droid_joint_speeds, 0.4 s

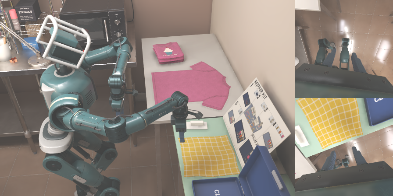R joints 110 46 -107 77 101 -88 42, 553 -318 962, 7 -3 -100, -22 -98 1, 52. L joints 112 -9 -90 96 112 -84 90, 276 -132 968, 0 0 -100, -24 -97 0, 49. Torso joints 311. Base. Camera 313 -1323 1973, 7 79 -61, 99 -13 -5

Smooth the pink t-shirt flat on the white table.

[0.00, 0.00, 0.00, 0.00, 0.00, 0.00, 0.00, 0.53, 0.00, -0.01, 0.00, 0.00, 0.00, 0.00, 0.00, 0.56, 0.000, 0.000, 0.000, 0.393]
